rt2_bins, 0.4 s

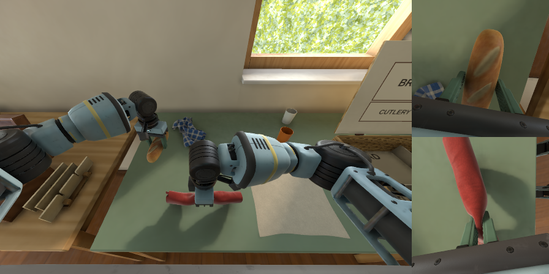R 372 4 65, 0 0 -100, -100 0 0, 10. L 597 215 77, 0 0 -100, 16 99 1, 57. Base. Head 0 45. Camera 188 0 531, 71 0 -70, 0 -100 0

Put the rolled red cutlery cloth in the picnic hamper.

0 126 111 149 128 128 128 237 110 124 139 128 128 93 126 128 128 128 128 128
